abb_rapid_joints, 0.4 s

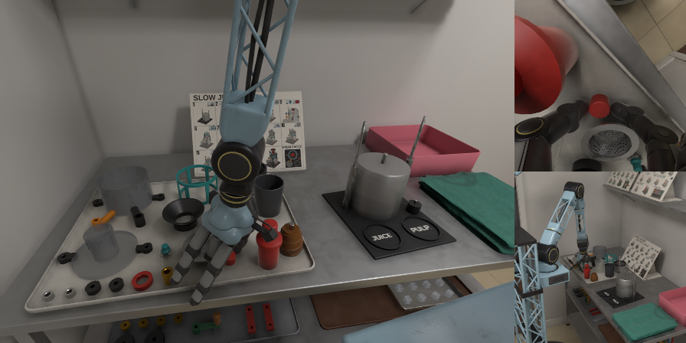R joints -27 39 5 130 -35 4 -60, 502 275 29, 12 9 -99, -59 81 0, 30, tips 0 -29 176, 30 124 157, 0 25 179, -30 124 157. Torso joints 581. Camera 83 333 500, 83 -24 -51, -28 -96 1
MoveAbsJ [-27.2,38.6,4.8,129.9,-35.2,3.8,-60.3], vmax, fine, tool0;
g_MoveTo 30.3;
Set_thumb [0.0,-28.6,176.0];
Set_index [30.3,124.3,157.3];
Set_middle [0.0,24.9,178.7];
Set_ring [-30.3,124.3,157.3];
Set_torso [581.2];

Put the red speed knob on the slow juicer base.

MoveAbsJ [-27.7,38.8,4.2,129.9,-35.2,3.6,-60.2], vmax, fine, tool0;
g_MoveTo 7.6;
Set_thumb [0.0,-1.6,164.2];
Set_index [30.3,113.7,165.7];
Set_middle [0.0,-20.3,155.6];
Set_ring [-30.3,113.7,165.7];
